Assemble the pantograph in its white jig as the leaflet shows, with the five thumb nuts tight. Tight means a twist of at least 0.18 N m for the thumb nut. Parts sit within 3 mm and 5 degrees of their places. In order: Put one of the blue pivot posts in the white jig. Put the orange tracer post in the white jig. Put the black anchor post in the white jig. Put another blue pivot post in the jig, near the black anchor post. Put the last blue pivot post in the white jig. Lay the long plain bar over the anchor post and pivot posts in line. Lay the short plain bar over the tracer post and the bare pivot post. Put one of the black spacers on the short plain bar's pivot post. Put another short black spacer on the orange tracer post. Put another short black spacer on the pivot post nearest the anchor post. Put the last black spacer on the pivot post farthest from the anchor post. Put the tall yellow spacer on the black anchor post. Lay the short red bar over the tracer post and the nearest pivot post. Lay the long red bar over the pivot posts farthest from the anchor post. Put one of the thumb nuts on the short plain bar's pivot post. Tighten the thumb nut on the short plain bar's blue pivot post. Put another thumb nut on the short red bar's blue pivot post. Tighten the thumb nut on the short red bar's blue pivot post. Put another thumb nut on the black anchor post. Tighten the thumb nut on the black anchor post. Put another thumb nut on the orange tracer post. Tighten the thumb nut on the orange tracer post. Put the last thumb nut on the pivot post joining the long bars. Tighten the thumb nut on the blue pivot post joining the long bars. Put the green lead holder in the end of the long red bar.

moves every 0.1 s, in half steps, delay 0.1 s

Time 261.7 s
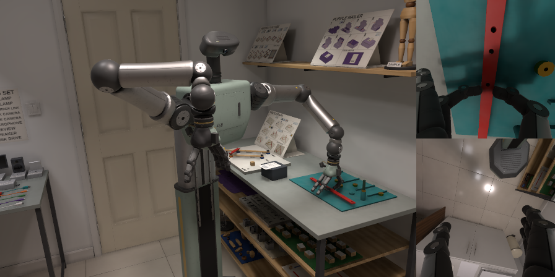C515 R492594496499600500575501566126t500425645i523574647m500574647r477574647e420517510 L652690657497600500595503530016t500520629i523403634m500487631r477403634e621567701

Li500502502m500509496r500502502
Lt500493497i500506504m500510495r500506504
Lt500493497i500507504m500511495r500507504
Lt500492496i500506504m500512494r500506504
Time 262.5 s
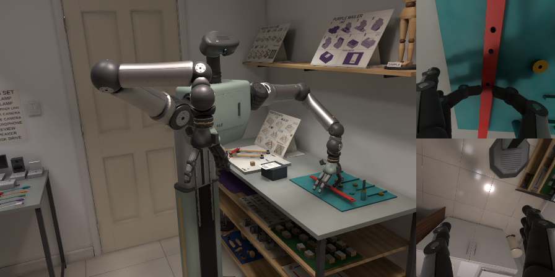C515 R492595496500600500576501566126t500425645i523574647m500574647r477574647e420518509 L652689657497600500595503530016t500520629i523416642m500487631r477416642e620567702

R496526501e502528499 Lt500490495i500505502r500505502e494516508
R498530501e502532499 Le493520511
R498532501e504532499 Le493522511
R498530501e502528499 L498498501e492522509
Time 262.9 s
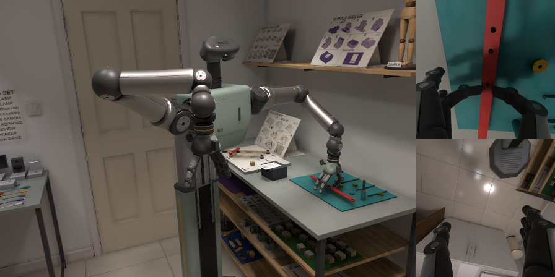C515 R492601496499600500575501566126t500425645i523574647m500574647r477574647e420524509 L652689657497600500595503530016t500520630i523421644m500487631r477421644e619570704

R496524501e502524499 Le496518506
R496514501e502516499 L498500501
Li500501501m500515491r500501501
hold
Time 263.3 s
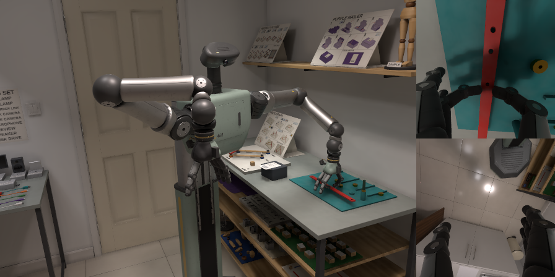C515 R492605496499600500575501566126t500425645i523574647m500574647r477574647e420528509 L652689657497600500595503530015t500520630i523421644m500487631r477421644e618573705

R498500501
hold
hold
L501458502
L506420506
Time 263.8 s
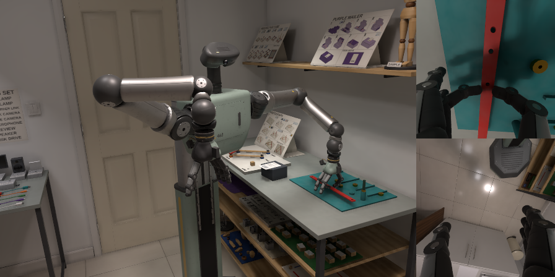C515 R492605496499600500576501566126t500425645i523574647m500574647r477574647e420528509 L652686657497600500595503530015t500520630i523422645m500487631r477422645e617572706

L518402515500498500500
L533402525500494500500
L552418537501492502500
L571440548501492502500
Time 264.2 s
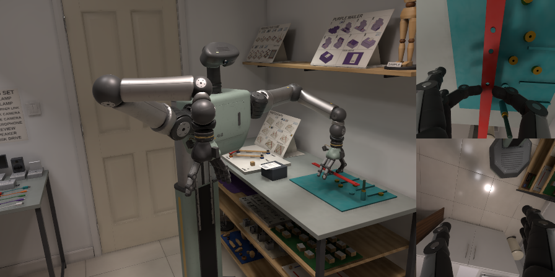C515 R491605496500600500576501566126t500425645i523574647m500574647r477574647e420528509 L659666663497600499594503534015t500520630i523422645m500487631r477422645e613567711

L582464557501490502500
L587486560500490500500
L590506561502490499500
L585524560502490499500
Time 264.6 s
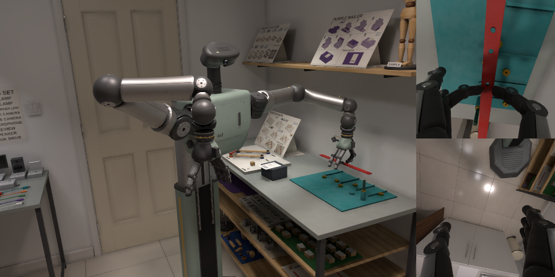C515 R492605496500600500575501566126t500425645i523574647m500574647r477574647e420528509 L678662675495600499591505540015t500520630i523422645m500487631r477422645e618570706

R496500501 L574550553502490499500
L561572543502492499500
L541586529503494497500
L525590519
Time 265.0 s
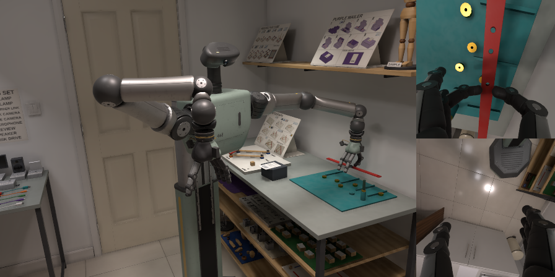C515 R492605496500600500576501566126t500425645i523574647m500574647r477574647e420528509 L690674684495600499589505546015t500520630i523422645m500487631r477422645e625577696

L509574510
L501558504
L499540503
L496532501
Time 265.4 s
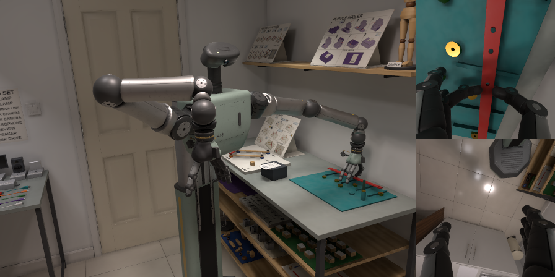C515 R492605496500600500575501566126t500425645i523574647m500574647r477574647e420528509 L693690686496600500589504546015t500520630i523422645m500487631r477422645e628588686

L498516501
L498504501
hold
hold
Lt500495498m500508496
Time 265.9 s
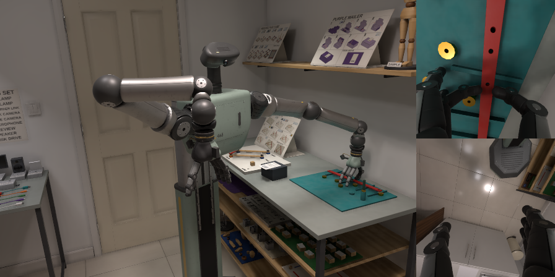C515 R492605496499600500575501566126t500425645i523574647m500574647r477574647e420528509 L693692686496600500589503546016t500520630i523422645m500487632r477422645e629589684

Lt500499500m500501500
Lt500501500m500499500
hold
Lt500502500m500498500
Lt500502500m500498500
Lt500503500i500496498m500496500r500496498
Lt500500499i500486492m500496499r500486492
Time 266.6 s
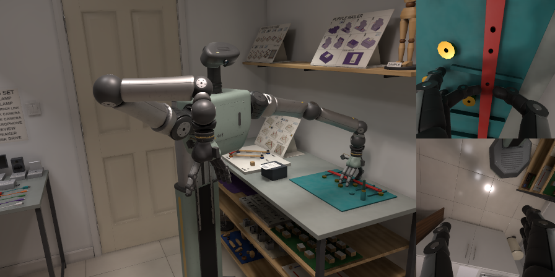C515 R492605496499600500576501566126t500425645i523574647m500574647r477574647e420528509 L693693686496600500589503546018t500521630i523422645m500485632r477422645e629589684

Lt500498499m500497499
Li500486492m500499499r500486492
Lt500501500i500488491m500497500r500488491
Lt500505500i500490492m500494500r500490492
